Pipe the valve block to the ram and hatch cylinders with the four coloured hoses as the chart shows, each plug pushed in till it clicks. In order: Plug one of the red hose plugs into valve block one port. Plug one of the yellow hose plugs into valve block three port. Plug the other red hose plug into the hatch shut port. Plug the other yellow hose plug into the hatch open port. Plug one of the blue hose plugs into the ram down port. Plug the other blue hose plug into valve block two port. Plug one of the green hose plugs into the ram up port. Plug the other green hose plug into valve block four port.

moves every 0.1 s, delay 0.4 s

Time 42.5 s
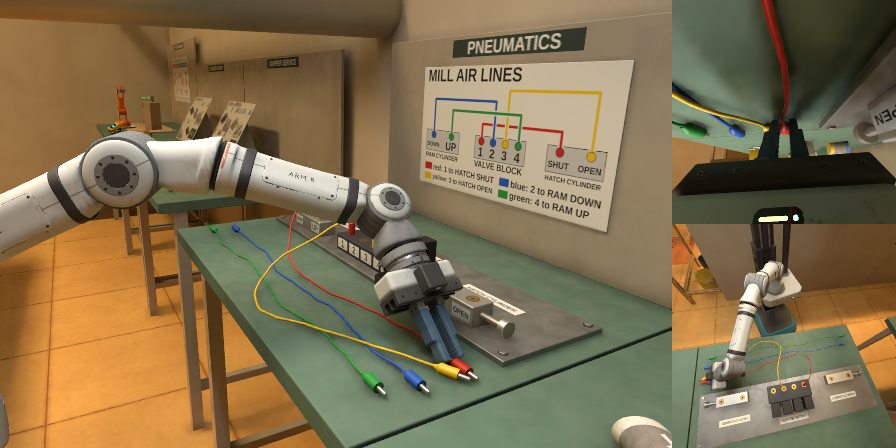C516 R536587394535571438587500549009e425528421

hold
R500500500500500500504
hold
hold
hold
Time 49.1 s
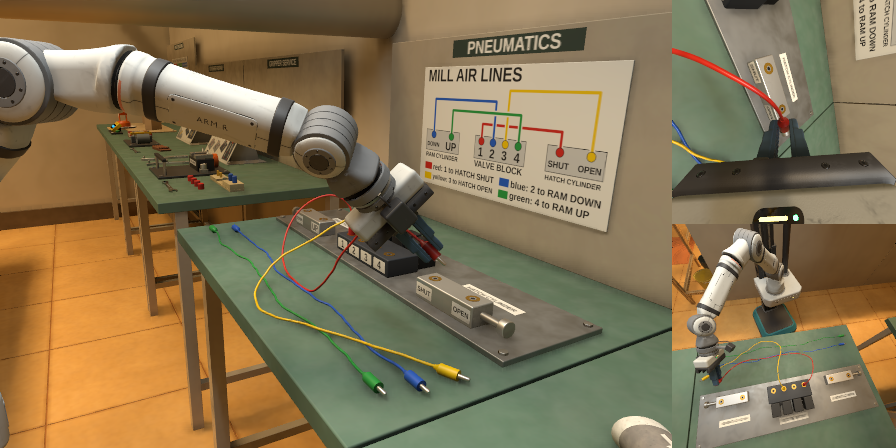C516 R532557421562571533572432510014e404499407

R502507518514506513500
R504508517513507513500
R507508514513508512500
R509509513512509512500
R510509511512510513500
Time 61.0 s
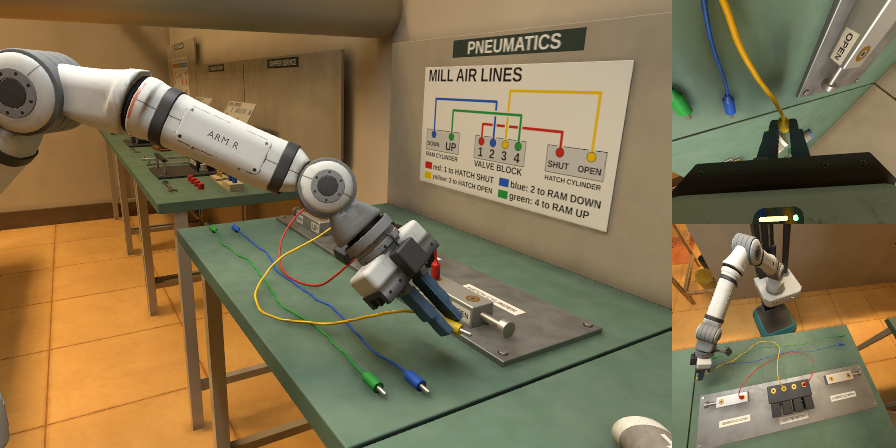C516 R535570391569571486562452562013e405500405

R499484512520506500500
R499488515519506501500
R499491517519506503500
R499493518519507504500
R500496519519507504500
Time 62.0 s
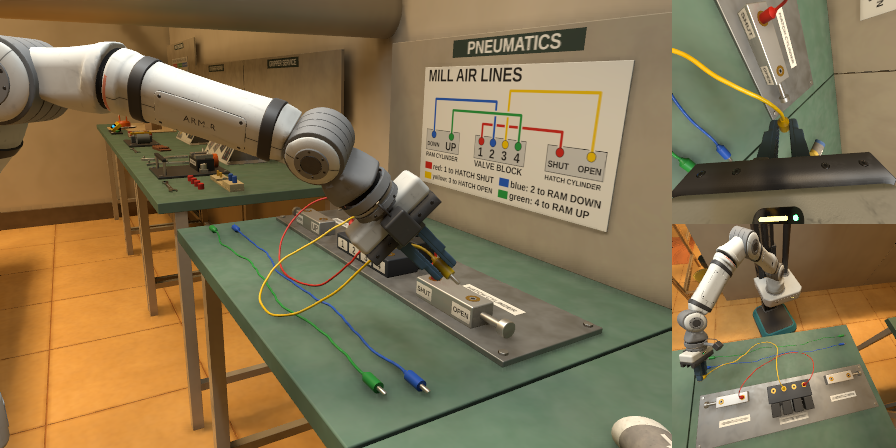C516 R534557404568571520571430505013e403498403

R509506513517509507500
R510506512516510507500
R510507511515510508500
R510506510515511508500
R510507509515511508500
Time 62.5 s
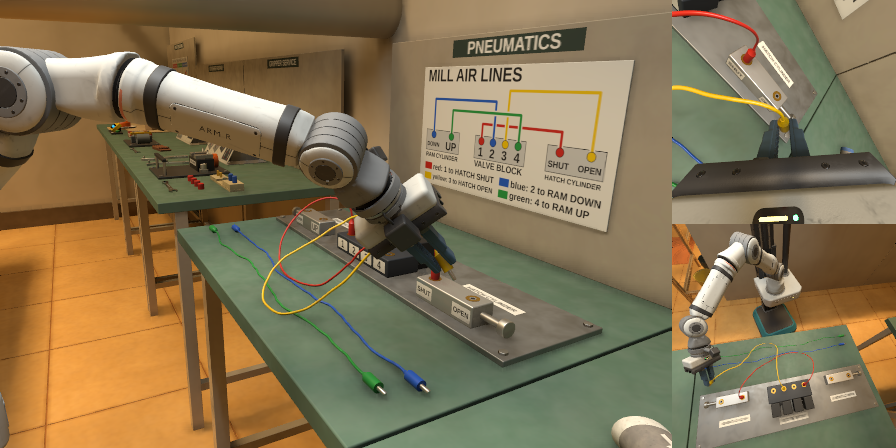C516 R536559413565570530576441474014e408503404

R511507509515511508500
R511507508514511508500
R511508507514512508500
R510507507514513508500
R510506507513513508500
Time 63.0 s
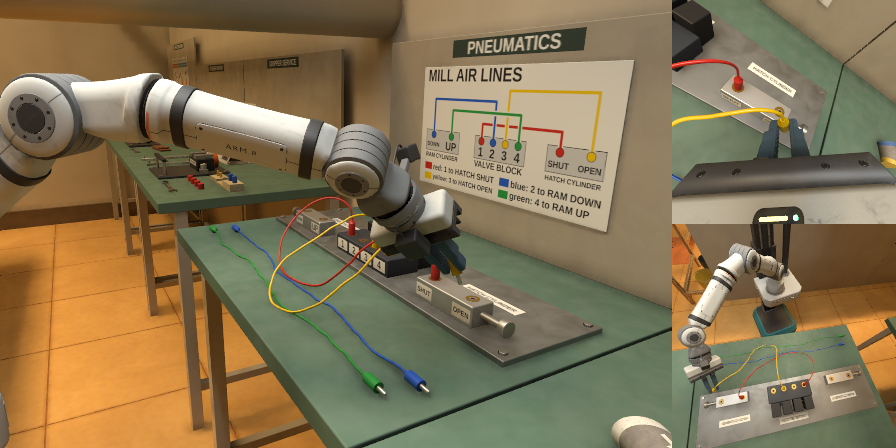C516 R542563418561570537576463446014e415511404

R510506506512511507500
R509506505510510506500
R507505503507507504500
R505503503504505503500
hold
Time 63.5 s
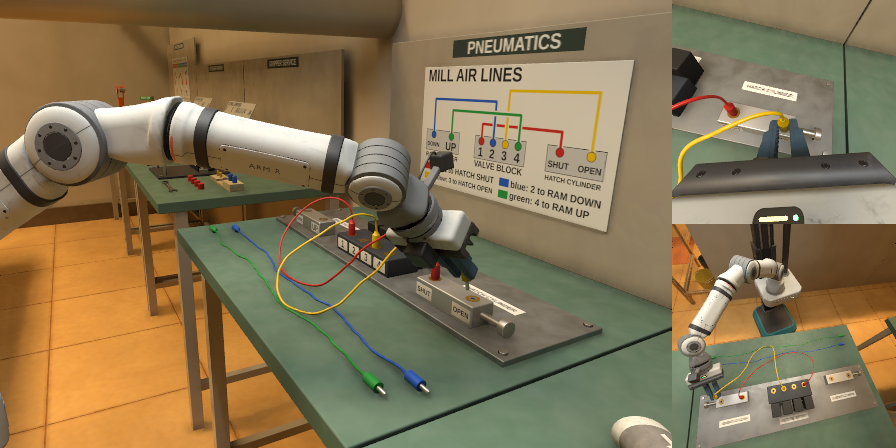C516 R547567422559570541565489425014e421519405

R501500500
hold
hold
hold
R500502500501500500500
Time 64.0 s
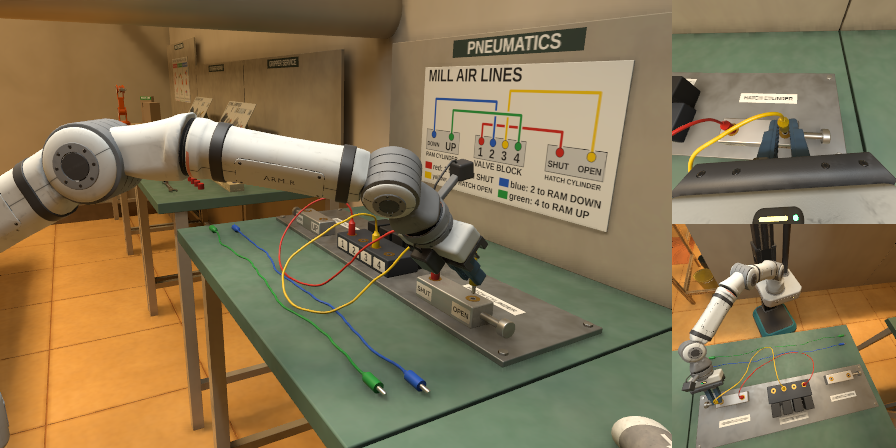C516 R550569423559570541558500418014e423522405

R500504500502500500500
R500505500
R499504500
R499504500
R500505500
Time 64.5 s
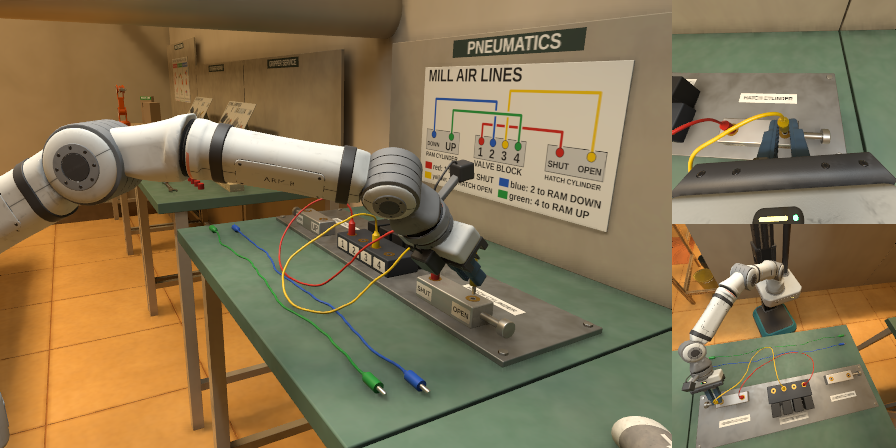C516 R550569423559569542558500418014e423522405

R500505500
R500507500
R500511500500500501500
R500515500499500502500
R500518500498500503500
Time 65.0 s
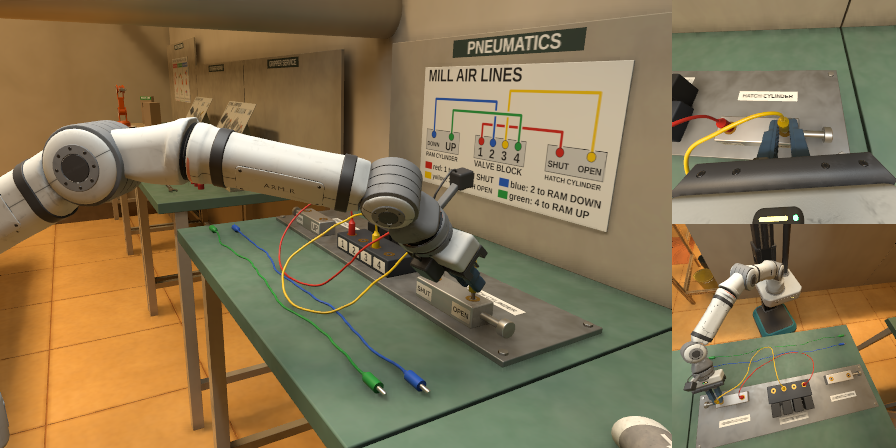C516 R550571423559569542558501418014e423522405

R500517500498500503500
R500518500
R500516500
R499508500
R500504500500500502500
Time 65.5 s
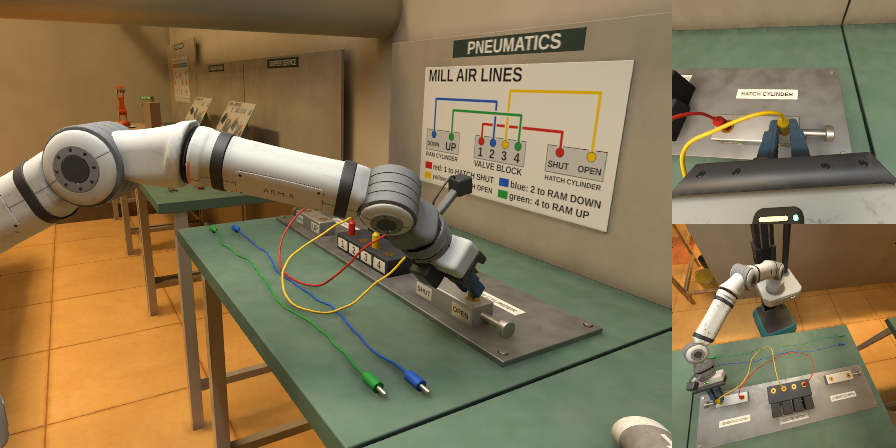C516 R550573423559569542558500418013e423523405

R500502500500500501500
R500500500
hold
hold
R500500500500500500515
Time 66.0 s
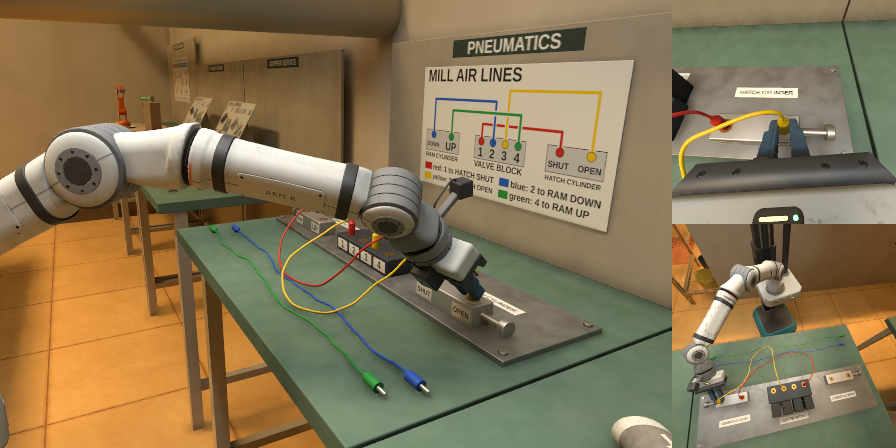C516 R550574423559569542558501418014e424523405

hold
hold
hold
hold
hold
hold
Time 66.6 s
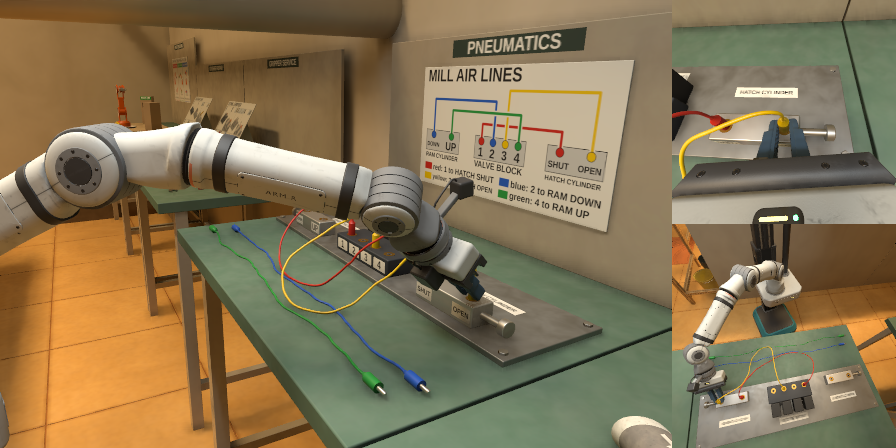C516 R550575423559570542557501418022e424523405

hold
R495494496501500500500
R489487492502500501500
R479476486506502505500
R472468483509504508500
R466462479512506511500
R463459480513506513500
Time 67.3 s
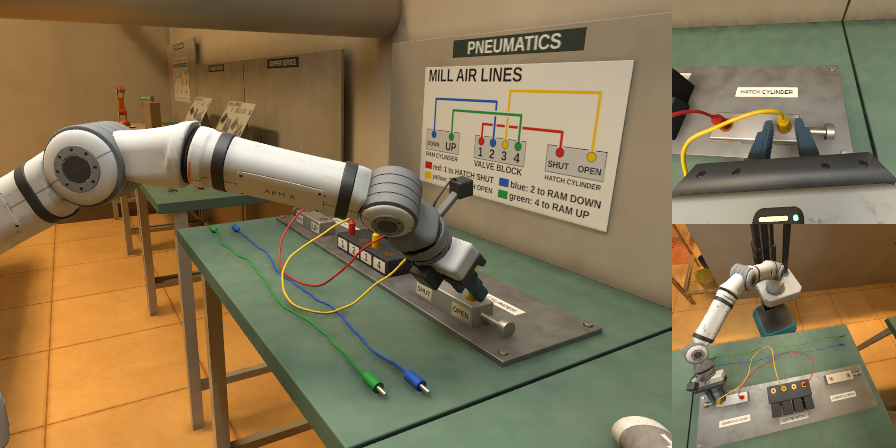C516 R548572422558569543557502418029e422521404

R460460485513506514500
R457462495513506514500
R454466509512506515500
R454473523511506516500
R457483536511506516500
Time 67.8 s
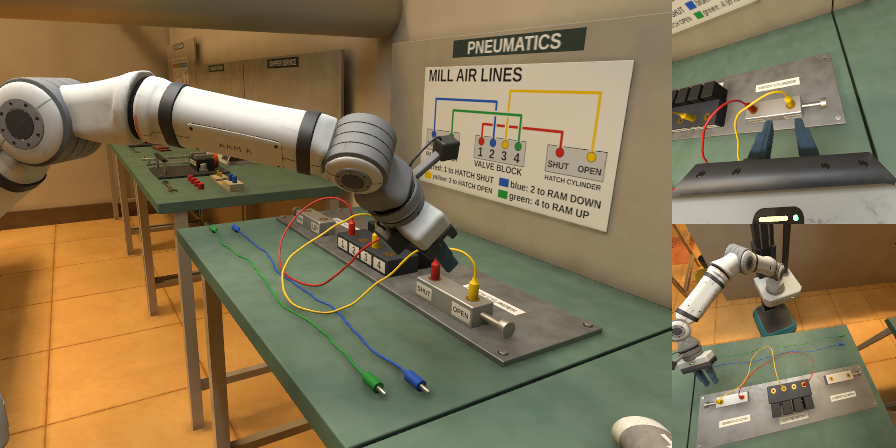C516 R531554413550570551547528416029e411507398

R461491545510506516500
R465497551509506517500
R468500553509506517500
R469501553508506517500
R470501552508506517500
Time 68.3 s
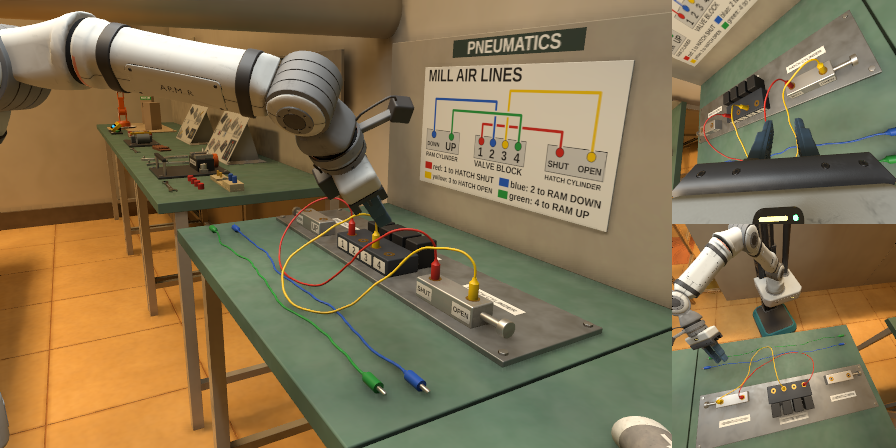C516 R509542425538571560526554420029e396492402

R470500552507506518500
R469500552506506518500
R469501552505506518500
R469501552504507518500
R470501551504507518500
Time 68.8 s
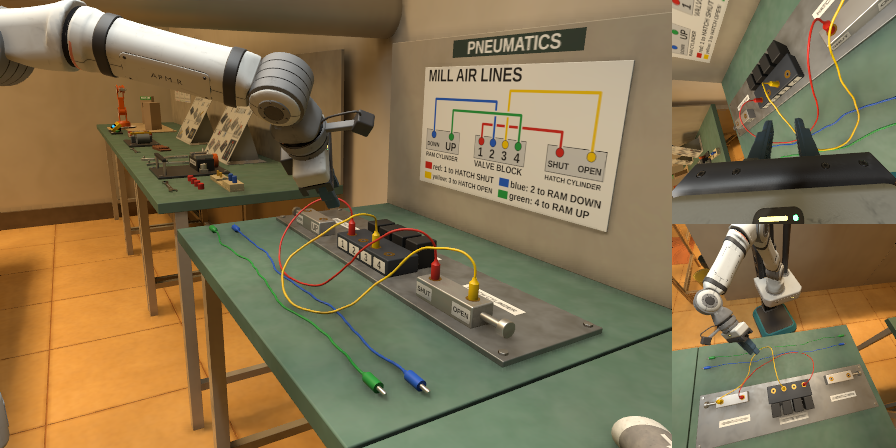C516 R494542451523571566498568427029e388487411

R469500551503507518500
R469500551503506518500
R469500552502506518500
R470501551501506518500
R469501551500507518500
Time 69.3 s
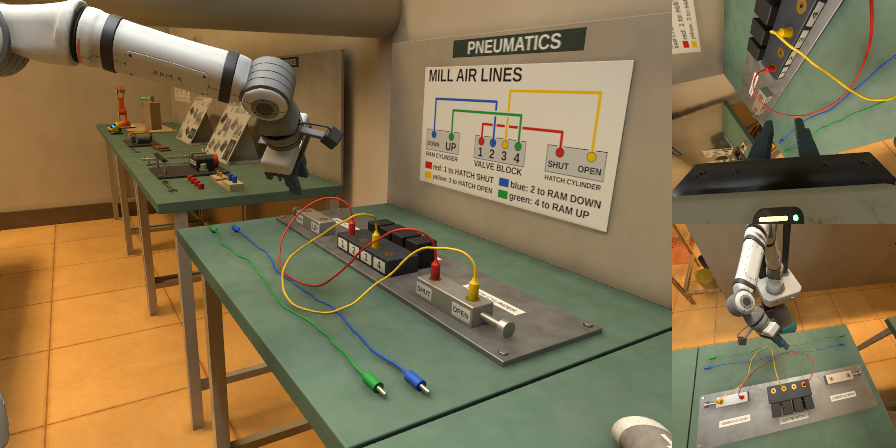C516 R478543477509572569468567434029e383484420

R469502551499507519500
R469504551499507519500
R470510549498507518500
R471517547498507518500
R472526543497506518500
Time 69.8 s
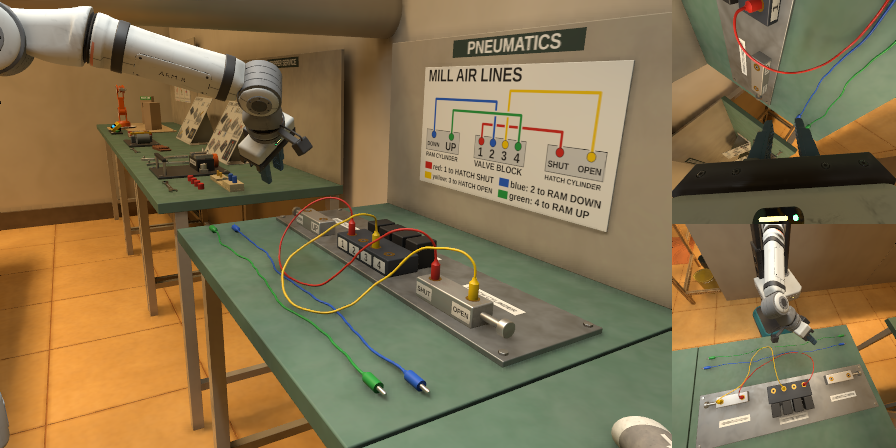C516 R462543503494572569441553439029e381484429

R475535539496506518500
R478542532495507517500
R482547526494507516500
R486546519494506515500
R489542514495505513500
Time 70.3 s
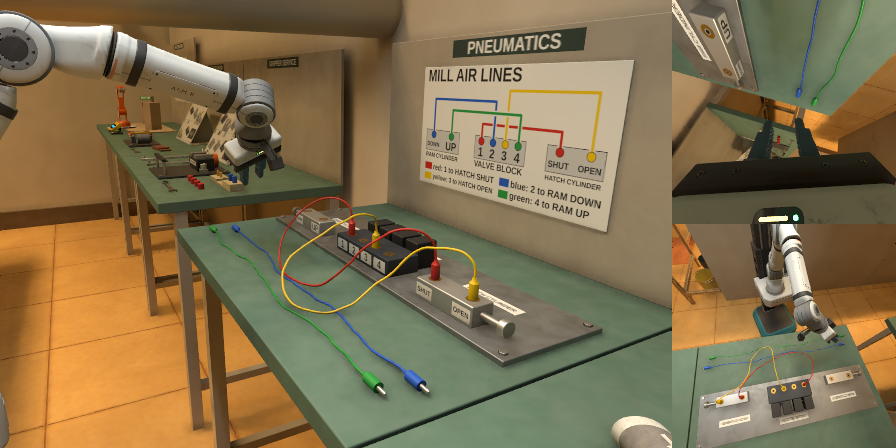C516 R448554526479572566421527445029e383489440

R493530508497504509500
R495519505498502505500
R498508502499501502500
hold
hold
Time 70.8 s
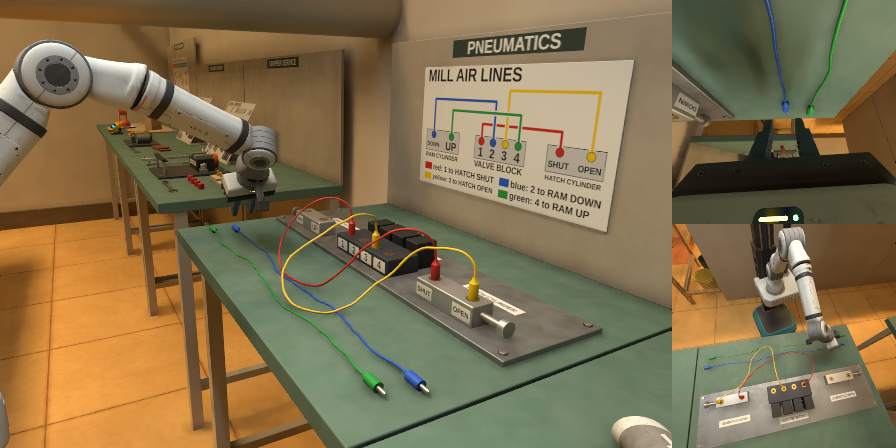C516 R441575536468572562412502452029e390497449

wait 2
R497503505
R494507511
R491513518500499500500
R489515521
R489516520
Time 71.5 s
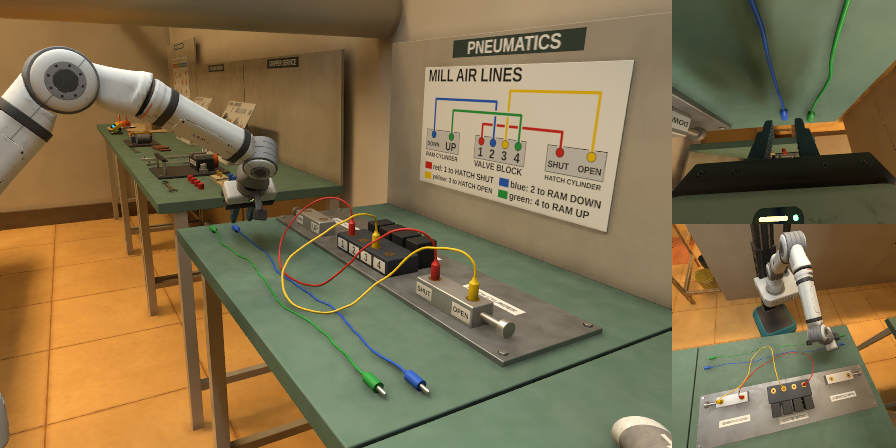C516 R440577536467572561412500453029e390498451

R491514516
R495510510
R497506506
R498503502
hold
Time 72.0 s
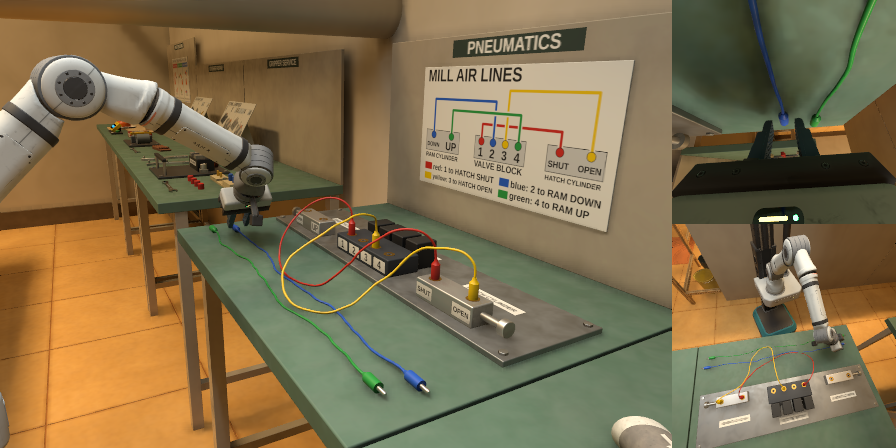C516 R435584545467572561412500452029e390502457

hold
R500500500500499500471
hold
hold
hold
hold
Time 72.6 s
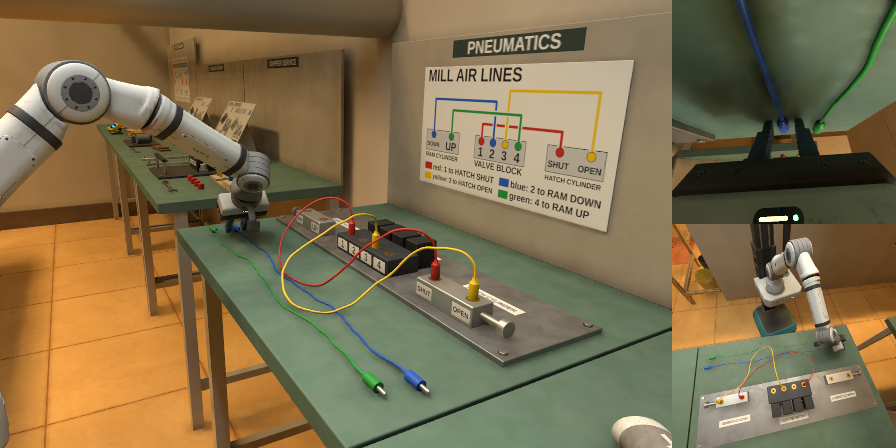C516 R434587547467572561412500452028e391503458

hold
hold
hold
R501494500501501498500
R501488500502501495500
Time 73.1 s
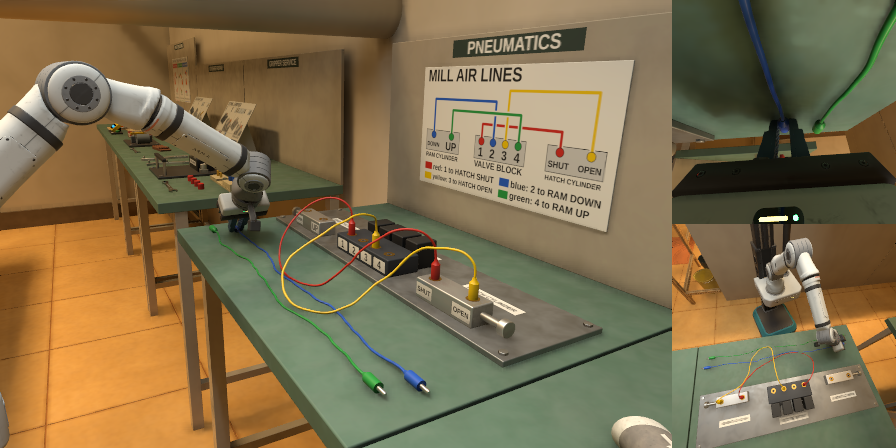C516 R434587547466572561412500452013e391503458

R502482500504502490500
R503481500505503486500
R504480500505503483500
R504479500505503482500
R504479500504503481500
R504479499502502480500
R504479499500502480500
